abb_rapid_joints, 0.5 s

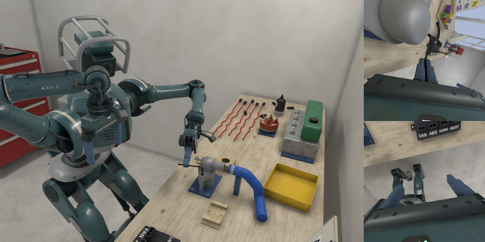R joints 8 132 28 122 144 -93 41, 269 -265 1060, 0 0 -100, 0 -100 0, 110. L joints 90 49 -95 121 -80 26 75, 415 -4 895, 18 -85 -50, 9 -49 87, 4. Torso joints 248. Base. Camera 735 -789 1480, -36 83 -43, 91 41 3
T_ROB_R: MoveAbsJ [8.1,131.9,27.9,122.0,144.2,-92.7,41.2], vmax, fine, tool0;
T_ROB_R: g_MoveTo 110.0;
T_ROB_L: MoveAbsJ [90.3,49.4,-95.2,121.2,-80.2,26.2,75.2], vmax, fine, tool0;
T_ROB_L: g_MoveTo 4.0;
Set_torso [247.7];
Set_base [0.0,0.0,0.0];

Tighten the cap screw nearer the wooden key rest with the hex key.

T_ROB_R: MoveAbsJ [8.0,132.0,27.9,121.9,144.2,-92.7,41.2], vmax, fine, tool0;
T_ROB_L: MoveAbsJ [85.6,49.8,-89.8,117.1,-66.5,32.7,57.5], vmax, fine, tool0;
T_ROB_L: g_MoveTo 0.3;
Set_base [-0.1,-0.1,0.0];
